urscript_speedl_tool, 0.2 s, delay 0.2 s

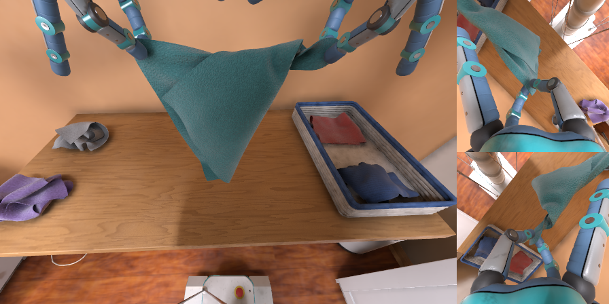R 112 58 199, -33 95 1, -1 -1 100, 0, tips 0 -5 121, 98 0 106, 0 9 122, -97 0 107. L -95 56 198, 34 94 0, 0 0 -100, 0, tips 0 2 120, 98 0 107, 0 -12 124, -99 0 106. Base. Head 0 48. Camera 353, 0 74 67, 100 0 0

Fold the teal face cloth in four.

speedl(in_tool([0.000, 0.000, 0.000, 0.00, 0.00, 0.00]), a=5) # right
rq_move(255) # right
set_thumb([0.000, 0.000, 0.000]) # right
set_index([0.000, 0.000, 0.000]) # right
set_middle([0.000, 0.000, 0.000]) # right
set_ring([0.000, 0.000, 0.000]) # right
speedl(in_tool([0.000, 0.000, 0.000, 0.00, 0.00, 0.00]), a=5) # left
rq_move(255) # left
set_thumb([0.000, 0.000, 0.000]) # left
set_index([0.000, 0.000, 0.000]) # left
set_middle([0.000, 0.000, 0.000]) # left
set_ring([0.000, 0.000, 0.000]) # left
set_base([0.000, 0.000, 0.00])
set_head([0.00, 0.00])
